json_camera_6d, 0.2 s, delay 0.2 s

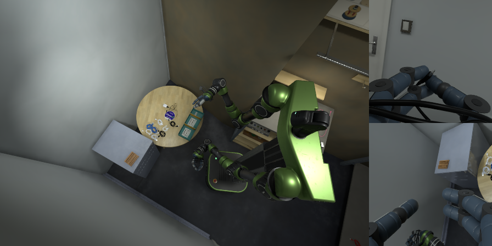R 78 -128 1324, -75 56 37, 8 -46 88, 30, tips 0 -24 145, 12 23 146, -12 23 146. L 97 361 1413, -13 86 -50, -98 -18 -6, 0, tips 0 2 144, 12 -11 148, -12 -1 146. Base. Camera 1984, 1 -36 -93
{"right": {"position": [0.078, -0.128, 1.324], "rotation": [-0.661, -0.688, -0.299, 0.085, -0.464, 0.882], "gripper": 0.030, "thumb": [0.000, -0.024, 0.145], "index": [0.012, 0.023, 0.146], "middle": [-0.012, 0.023, 0.146]}, "left": {"position": [0.097, 0.361, 1.413], "rotation": [0.146, -0.480, -0.865, -0.981, -0.182, -0.065], "gripper": 0.000, "thumb": [0.000, 0.002, 0.144], "index": [0.012, -0.011, 0.148], "middle": [-0.012, -0.001, 0.146]}, "base": [0.000, 0.000, 0.000]}

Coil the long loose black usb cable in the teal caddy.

{"right": {"position": [0.078, -0.128, 1.324], "rotation": [-0.662, -0.688, -0.299, 0.085, -0.464, 0.882], "gripper": 0.030, "thumb": [0.000, -0.024, 0.145], "index": [0.012, 0.023, 0.146], "middle": [-0.012, 0.023, 0.146]}, "left": {"position": [0.121, 0.374, 1.459], "rotation": [-0.448, 0.005, -0.894, -0.774, 0.499, 0.391], "gripper": 0.000, "thumb": [0.000, -0.011, 0.137], "index": [0.012, 0.005, 0.141], "middle": [-0.012, 0.008, 0.141]}, "base": [0.000, 0.000, 0.000]}
